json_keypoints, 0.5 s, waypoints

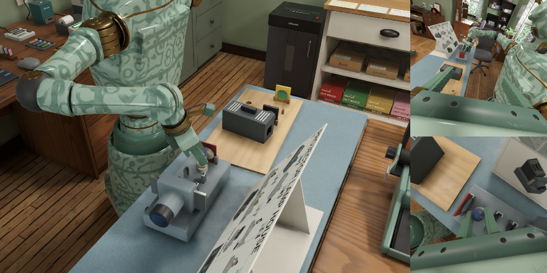R 513 -361 96, 27 31 -91, 76 -65 1, 25. L 369 193 356, -1 -95 -30, -100 0 3, 110. Base. Camera 896 -989 737, -40 68 -62, 87 50 -1
{"right": {"points": [480.1, -398.5, 205.1, 495.9, -346.6, 95.8, 530.2, -375.7, 96.2]}, "left": {"points": [369.7, 307.4, 392.7, 303.9, 192.8, 358.4, 433.8, 193.3, 354.1]}, "base": [0.0, 0.0, 0.000]}

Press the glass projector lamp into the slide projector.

{"right": {"points": [479.2, -400.0, 210.1, 490.9, -343.6, 101.2, 533.5, -379.8, 101.4]}, "left": {"points": [368.9, 308.5, 390.9, 302.4, 193.7, 358.7, 432.3, 193.6, 353.4]}, "base": [-0.1, 0.4, -0.001]}
